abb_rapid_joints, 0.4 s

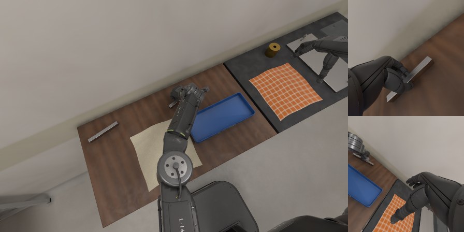R joints 1 115 20 115 102 -66 34, 453 -345 329, 0 0 -100, 100 0 0, 81, tips 13 -10 103, 18 89 104, 3 90 105, -11 90 102, -24 88 86. L joints 81 -10 -103 34 59 -58 69, 683 -49 16, 0 0 -100, -98 -18 0, 14, tips 12 -25 105, 18 -54 105, 3 -50 105, -11 -49 103, -23 -49 92. Torso joints 675. Base. Camera 331 117 720, 36 -12 -92, -43 -90 -5
T_ROB_R: MoveAbsJ [1.4,115.3,20.2,114.8,102.3,-65.6,34.2], vmax, fine, tool0;
T_ROB_R: g_MoveTo 80.6;
T_ROB_R: Set_thumb [12.5,-10.3,103.3];
T_ROB_R: Set_index [17.8,89.0,104.3];
T_ROB_R: Set_middle [3.3,89.6,105.3];
T_ROB_R: Set_ring [-10.5,89.9,102.2];
T_ROB_R: Set_little [-23.7,87.8,85.8];
T_ROB_L: MoveAbsJ [80.9,-10.2,-103.0,34.3,58.7,-58.5,69.5], vmax, fine, tool0;
T_ROB_L: g_MoveTo 14.4;
T_ROB_L: Set_thumb [12.5,-25.3,104.5];
T_ROB_L: Set_index [17.7,-54.2,105.4];
T_ROB_L: Set_middle [3.4,-50.2,105.5];
T_ROB_L: Set_ring [-10.7,-48.7,103.0];
T_ROB_L: Set_little [-23.4,-49.1,92.2];
Set_torso [675.1];
Set_base [0.0,0.0,0.0];

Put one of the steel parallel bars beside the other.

T_ROB_L: MoveAbsJ [80.9,-10.2,-103.1,34.4,58.7,-58.5,69.5], vmax, fine, tool0;
T_ROB_L: g_MoveTo 0.0;
T_ROB_L: Set_thumb [14.6,-45.5,96.7];
T_ROB_L: Set_index [16.9,-42.5,101.2];
T_ROB_L: Set_middle [3.4,-45.8,103.0];
T_ROB_L: Set_ring [-10.3,-44.2,100.8];
T_ROB_L: Set_little [-23.3,-47.3,92.2];
Set_base [0.0,0.1,0.0];
